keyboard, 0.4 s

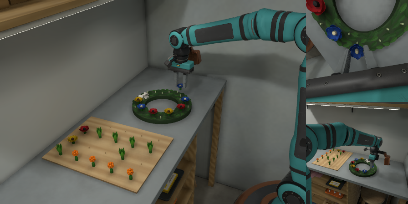R 107 606 1188, 0 100 0, -84 0 54, 32. Camera 692, -2 51 86, 100 4 0

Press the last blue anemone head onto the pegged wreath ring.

> a1 f29 x1
